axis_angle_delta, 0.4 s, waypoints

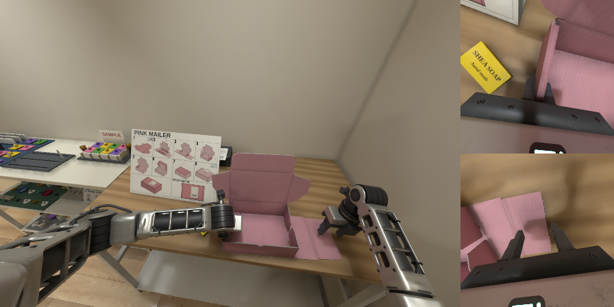R 486 -253 36, 6 9 -99, 17 -98 -8, 55. L 431 112 20, 42 7 -90, 16 -99 0, 9. Base. Camera 123 21 573, 80 20 -57, 24 -97 0

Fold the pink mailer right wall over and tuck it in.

right position: -0.1 0.0 -1.6; rotation: -0.93 -0.34 -0.10 0.4
left position: 0.0 0.1 -1.6; rotation: 0.44 -0.88 0.17 1.3; gripper: 0.0
base: 0.0 0.0 0.0
